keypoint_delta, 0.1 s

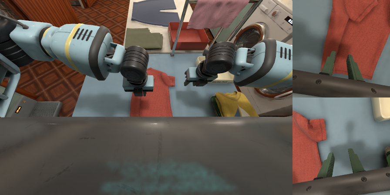R 228 417 293, 0 97 23, 100 0 1, 35. L -28 405 227, 1 99 12, 100 -1 0, 28. Base. Head 0 63. Camera 1316, 0 89 45, 100 0 0

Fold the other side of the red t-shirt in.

R498501520500498511500498511 L504500478500500491500500491 B500500500
